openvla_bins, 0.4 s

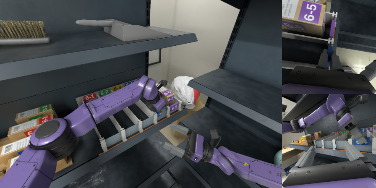R 119 168 520, -90 -35 25, 41 -52 75, 94. L 108 87 661, 42 56 72, 55 47 -69, 15. Base. Head 0 34. Camera 1400, 0 -82 -57

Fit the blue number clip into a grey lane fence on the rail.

128 128 128 128 128 128 255 128 131 131 128 127 127 76 128 128 128 128 128
